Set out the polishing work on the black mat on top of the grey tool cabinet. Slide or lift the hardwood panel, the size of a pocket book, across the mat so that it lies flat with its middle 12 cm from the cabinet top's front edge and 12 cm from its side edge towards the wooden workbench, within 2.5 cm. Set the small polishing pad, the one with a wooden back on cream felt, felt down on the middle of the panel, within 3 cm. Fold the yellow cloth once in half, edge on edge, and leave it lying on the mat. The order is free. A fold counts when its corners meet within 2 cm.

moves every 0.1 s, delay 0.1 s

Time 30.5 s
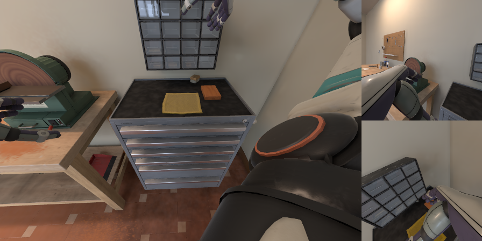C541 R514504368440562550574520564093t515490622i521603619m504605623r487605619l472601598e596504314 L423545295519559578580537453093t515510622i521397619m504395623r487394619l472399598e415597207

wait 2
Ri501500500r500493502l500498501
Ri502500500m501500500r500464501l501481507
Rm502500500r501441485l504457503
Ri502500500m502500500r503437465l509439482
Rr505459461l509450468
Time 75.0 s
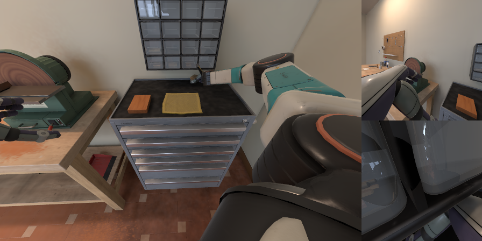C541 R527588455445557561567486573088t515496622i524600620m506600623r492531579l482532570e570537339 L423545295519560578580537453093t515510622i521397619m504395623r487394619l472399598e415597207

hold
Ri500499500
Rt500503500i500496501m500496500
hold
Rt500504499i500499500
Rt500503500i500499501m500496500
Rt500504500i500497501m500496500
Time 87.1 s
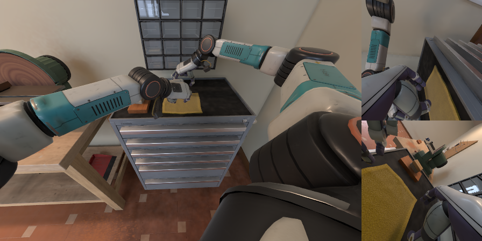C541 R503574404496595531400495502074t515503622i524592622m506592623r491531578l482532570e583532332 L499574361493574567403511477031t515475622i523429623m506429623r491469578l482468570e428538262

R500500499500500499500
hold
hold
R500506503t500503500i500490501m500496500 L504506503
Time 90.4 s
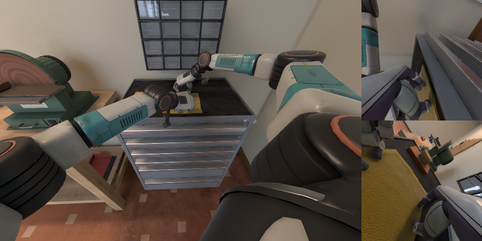C541 R503590408496595531400496502032t514524622i524571623m506571622r491531578l482532570e580534334 L504590367492574567403510477031t515475622i523429623m506429623r491469578l482468570e437550266

hold
Rt501500501 Li501501500
hold
Ri500502500m500501500
R500502499t501505499i500499500m500498500r500500499l501500500 L500501500
R500503499t501508498i499497500m500497500r500499496l501500497 L500503500
Rt501506499l502499496 L500503499
R500503500i500498500r500499496
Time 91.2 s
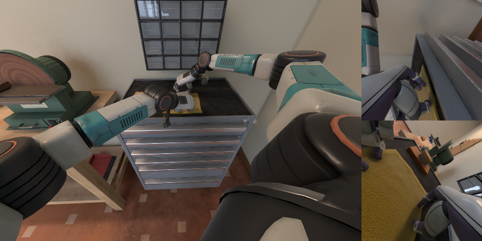C541 R503590407496595531400496502028t515527622i524570623m506570622r491531577l482532570e580534334 L504590367492574567403510477031t515476622i524429623m506429623r491469578l482468570e437550266

R501503500r500499496l501499497 L500503500500500500500t501501501
Rt500499500r500499496l500500498 Lt502501501
Rm500499500r500500498l500501500 Lm500501500
Rt501508498i500494499m500495499 Lt501496500i500503500m500504500
R501504500t502520493i499488498m500489497r500500498l501500500 Lt501494500i500504500m500505500
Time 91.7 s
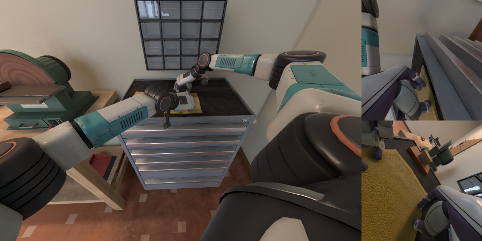C541 R503590407496595531400495502023t515530621i523569623m506569622r492530572l482531564e580534334 L504590367492574567403511477031t514476622i524430623m506429623r491469578l482468570e437550266

Rt504529487i498482496m500484494r500499496l501500497 Lm500505500
Rt503524488i498484496m499486494l501500496 Lt501495500i500505500m500505500
Ri499487496m499490496r500499496l501500496 Lt501495500i500505500m500505500
Rt502517491i499487496m499491496r500499496l501500496 Lt501495500i500506500m500505500
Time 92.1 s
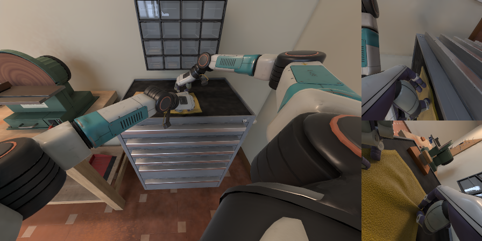C541 R503590407496595531400495502000t517545616i522561622m506559620r492530571l483531563e580534334 L504590367492574567403511477023t514471622i523431623m506434623r491469578l482468570e437550266

Ri499486496m500491496r500499496 Lt501495500i501507499m500505500
Rt502518491i498485496m500490496r500500496l501500497 Lt501495500i501508499m500505500
Ri498484495r500500496 Lt501495500m500505500
Rt502519490i498483495m500489496 Lt500495500m500505500
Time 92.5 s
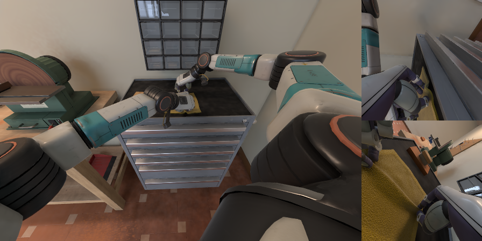C541 R503590407496595531400495502000t517546617i523560622m505556620r492528566l483531558e580534334 L505590367493574567403511477011t515465622i524437623m506441623r491469578l482468570e437550266

Rt502520489m500489495 Lt500495500i500505499m500505500
Ri498483494 Lt500495500i500505499m500505500
Rt502522488i497482494m499488494 Lt500494499i500499500m500506499
Lt500493499i500499500m500507499
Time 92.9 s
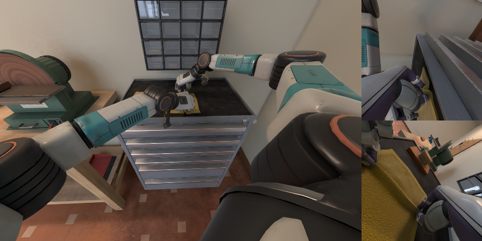C541 R503590407496595531400495502000t517545617i523560622m506556620r492528564l483531557e580534334 L505590367493574567403511477003t515462623i524442622m507445624r491469578l482468570e437550266

Lt501495498i500501500m499505498
L499504501t502482492i499508498m498510495r500501497l501500499
Ri499482494 Lt504470484i498514495m498516490r500501496l501501496
Lt506464479i497518494m498520488l502501496
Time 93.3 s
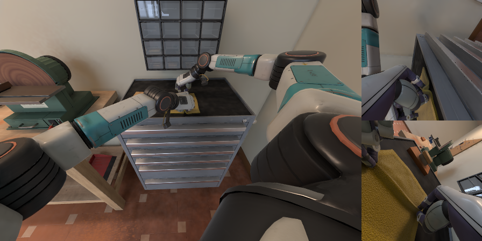C541 R503590407496595531400495501000t516545618i522560622m504555620r492528564l483531557e580534334 L505590367493574567403511478002t514461623i523442622m506446624r491469578l482468570e437550266

Lr500501496l502501496
Lm500514492r500501496l502500496
Rt502523488m501489495 Lm499511493r500501496l501501496
Lr500501496l501501496
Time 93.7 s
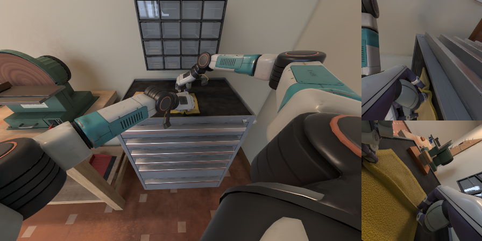C541 R503590407496595531400495502000t518545618i524559622m504553620r492528564l483531557e580534334 L505590367493574567403511478000t515457622i523443622m505455620r492470574l483469565e437550266

Lr500501496l501501496
Rt502523487i496481493m498488494 Lr500501496
Lr500501496
Lr500501496l500499499
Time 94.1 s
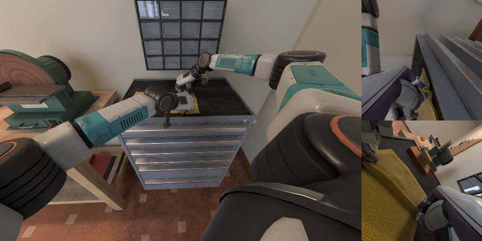C541 R503590407496595531400495502000t518546618i524559622m507554621r492528564l483531557e580534334 L505590367493574567403511478000t515457622i523443622m506455620r492471569l484470560e437550266

Rt502524487 Lr500500496l500499499
hold
Lr500500497l500499499
Lr500500497
Rm500488493
Lr500499498
hold
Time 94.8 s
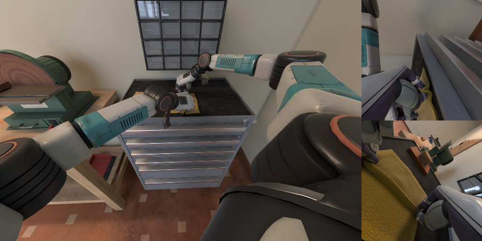C541 R503590407496595531400495502000t517546618i523560622m505553621r492528564l483531557e580534334 L505590367493574567403511477000t515457622i523443622m506455620r492472565l483469556e437550266

hold
R500494500m503491495 L499494502501500501500
R500483498 L499483503502500501500
R501470497 L501470504505499501500
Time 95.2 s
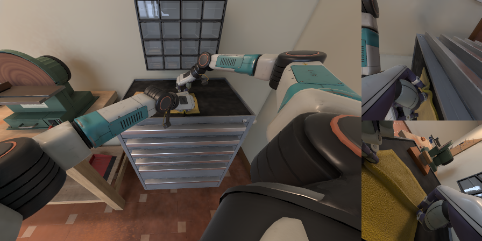C541 R503590407496595531400495502000t517547618i523561623m502551620r492528564l483531557e580534334 L504590367492574567403511477000t515457622i523443622m506455620r492471564l483469556e437550266

R503462496m499489494 L502462503506499501500
R504459498 L505460502507500502500
R506461501t501523486 L506461503508499502500
R506468502 L506468502507499501500
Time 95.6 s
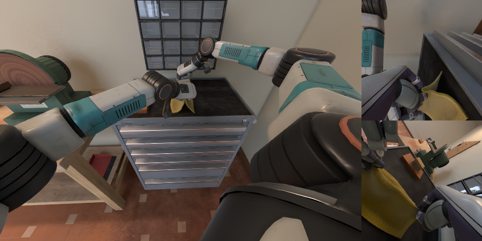C541 R504574406496595531400496501000t520547619i524561623m508552621r492528564l483531557e582532333 L505574369490567573403510478000t515457622i523443622m506455620r492471564l483469556e436543266

R504476501 L505477500505500501500m499511493
R501487500 L503488500
R500496500
hold
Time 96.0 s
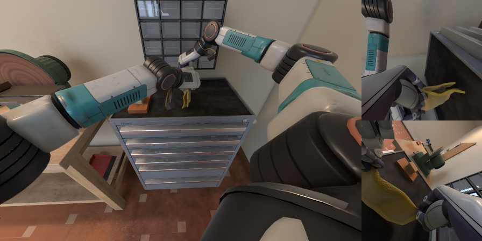C541 R506563406496595531400496502000t520547619i524561623m508552621r492528564l483531557e582530333 L507564369489562578403510478000t515457622i523443622m505455620r492471564l483469556e436539267

hold
hold
hold
hold
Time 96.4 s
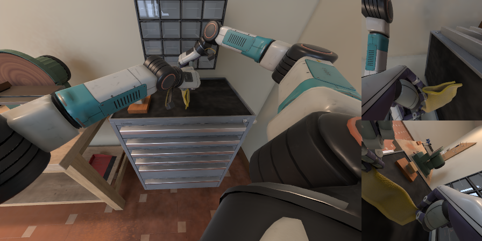C541 R506563407496595531400496502000t520547619i524561623m508552621r492528564l483531557e582530333 L507564369489561578403510478000t515457622i523443622m505455620r492471564l483469556e436539267

hold
hold
R494507500500500498500 L494506499499500498500e495501498
R488514500500500496500 L488513499498500496500
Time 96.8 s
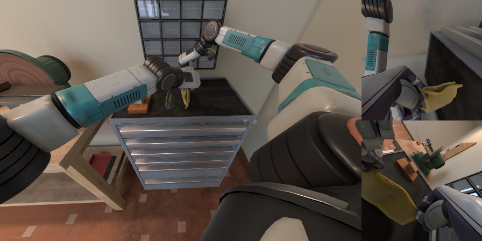C541 R506563407496595531400496502000t520547619i524561623m508552621r492528564l483531557e582530333 L507564369489561578403510478000t515457622i523443622m505455620r492471564l483469556e436539267

R481519500500500494500 L481519499498500494500
R477522500500500492500 L477522499497501493500
R474524500500500490500e475496514 L475523499496501492500
R473524500500500490500e472495514 L474523499497501491500
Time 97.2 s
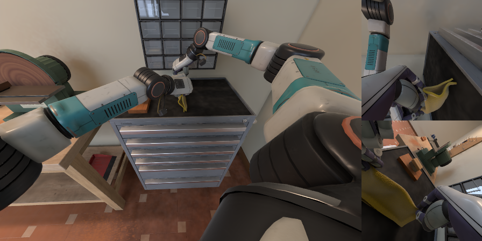C541 R498572407505595531400505501000t520547619i524561623m508552621r492528564l483531557e576530336 L500571369494565576404517478000t515457622i523443622m505455620r492471564l483469556e431544264

R473522500500500491500e471496512 L474522498497501491500
R474520500500500491500e470497511 L473520498497501492500e490523489
R474516500500500493500 L474517499498501494500e492517491
R475513500500500495500 L476514499498501496500e493512492
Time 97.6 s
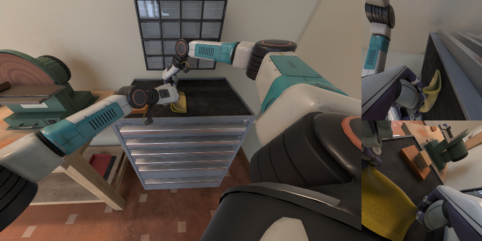C541 R489581407517594530402518501000t520547619i524561623m508552621r492528564l483531557e562528342 L490581368503568573406528478000t515457622i523443622m505455620r492471564l483469556e426554259

R479511500501500496500 L480511499498501497500e495508494
R484508499501500497500 L484507500499501497500e496503496
R491504499 L491504499
hold
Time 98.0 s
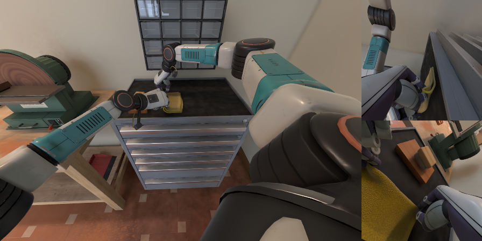C541 R478587407525592531403526502000t520547619i524561623m508552621r492528564l483531557e552528344 L480587368510570571408534479000t515457621i523443622m505455620r492471564l483469556e423558256

hold
L501499500
hold
hold
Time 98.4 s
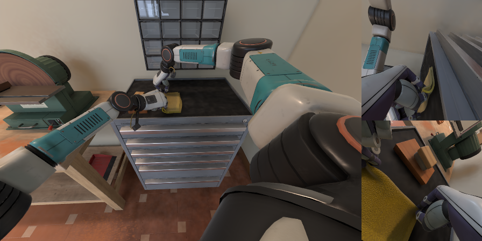C541 R477588407525592531403526502000t520547619i524561623m508552621r492528564l483531557e551528345 L479587368510570571408534479000t515457621i523443622m505455620r492471564l483469556e423558255

hold
R501498500
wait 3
R500500499t500520489i497481494m497492495r499501500l500500502 Lt504472484i497515495m499508495r499500500l500500502
Rt498505497i499492498m498501499r499501505 Lt502489494i499504499m501495500r499500503l500499504
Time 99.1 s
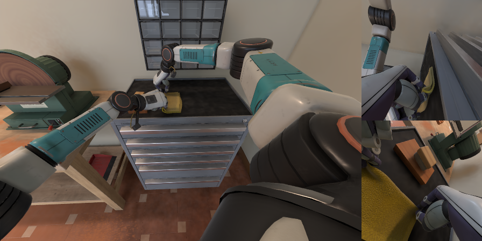C541 R477587407525592531403526502000t520547619i524561623m508552621r492528564l483531557e551528345 L479587368510570571408534479000t515457621i523443622m505455620r492471564l483469556e423558255

Rt496486502i500504500m500512501r499503508l500500508 Lt500510499i500492501m501484502r499499510l500499511
Rt495480503i500509500m501517502r499502510l499501512 Lt500517501i501487502m501480503r500499508l500500509
Rt495478503i500511500m501518502r500501506 Lt500520501i501486501m500481502
Rt498487502i500507500m500509501r500501503 Lt500514501i500489500m499482501r500499503
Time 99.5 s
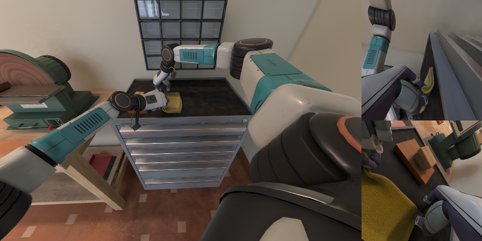C541 R477587407525592531403526502017t516533621i524566623m507564622r491531574l482531565e551528345 L479587368510570571408534479015t515467621i524434623m507439622r492470574l483469565e423558255

Rt499496501m500503501r500501502 Lt500505500i500495499m499487500r500499503l500499502
Ri500499499m500499500r500500502l501501502 Lt500499500i500501499m500496500l500499502
Rt500501500m500499500 Li500504500m500503500r500499502l500499502
Ri500499500r500500501 Lt500499500l500499504
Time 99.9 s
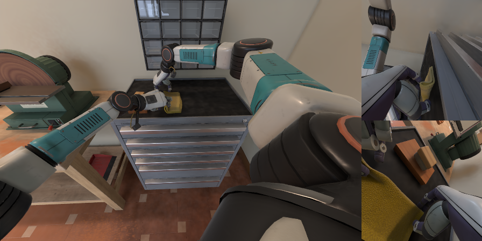C541 R477587407525592531404526502030t515525622i524570623m507570623r491532577l482532569e551528345 L479587368510570571408534479034t515475622i524427623m506426623r492469576l482468567e423558255

R500494499 L500494499
R500485498 L500485498l500500502
R503475495l500500501 L500475494l500500501
R506467491 L500467488
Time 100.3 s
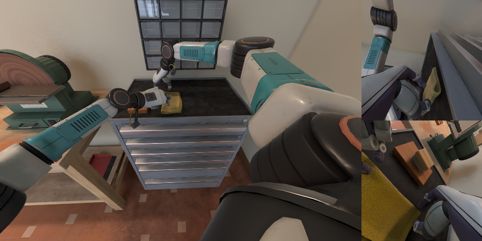C541 R477583406525592531404526502028t515526622i524569623m507570623r491532578l482532570e552528344 L479583367510570571408534479028t515474622i524431623m506430622r492468578l482468570e422556255

R511461487 L499462481e477466490
R518459483 L497460474
R521460480 L497460470
R520462480 L498462470
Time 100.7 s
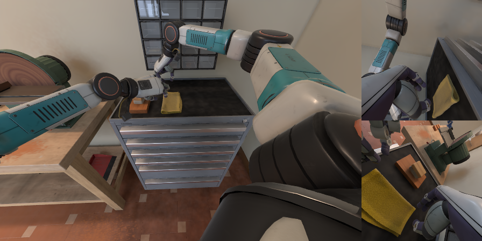C541 R483566400525592531403526502028t515526622i524569623m507570623r491532578l482532571e559524342 L478566358510570571408534479028t515474622i524431623m506430622r492468578l482468570e413542251

R517469484499500499500 L498469475
R512478489e510493495 L498478482e489476487
R507487494 L499487489e495485494
R503494497
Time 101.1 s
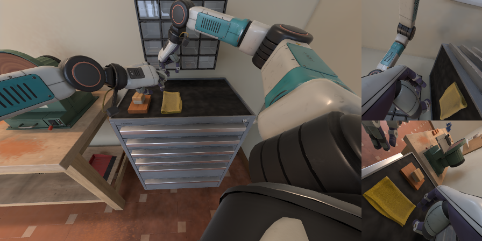C541 R490554394526592531404526502028t515526622i524569623m507570623r491532578l482532571e567521340 L477554348510570571408534479028t515474622i524431623m506430622r492468578l482468570e405529244

hold
L500499500
hold
hold
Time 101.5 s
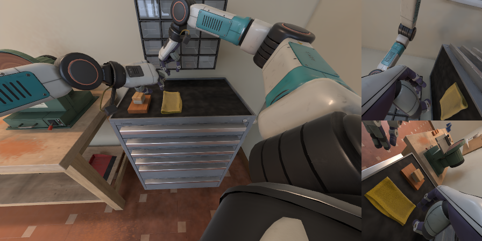C541 R491553394526592530404527501028t515526622i524569623m507570623r491532578l482532571e567521339 L477553348510570571408534479028t515474622i524431623m506430622r492468578l482468570e405528243

hold
hold
hold
hold
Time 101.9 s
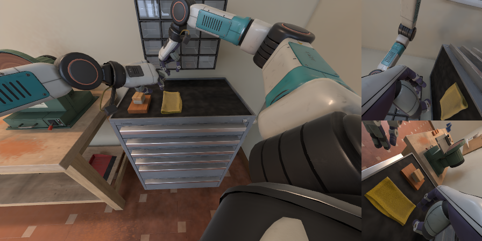C541 R490554394526592530404527501028t515526622i524569623m507570623r491532578l482532571e567521339 L477553348510570571408534479028t515474622i524431623m506430622r492468578l482468570e405528243

hold
hold
hold
hold
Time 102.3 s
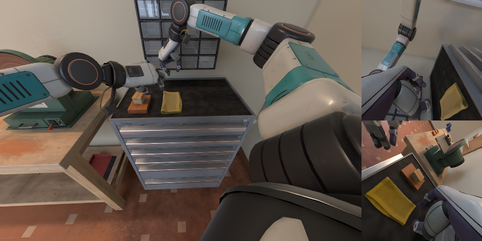C541 R490554394526592530404527501028t515526622i524569623m507570623r491532578l482532571e567521339 L477553348510570571408534479028t515474622i524431623m506430622r492468578l482468570e405528243

done
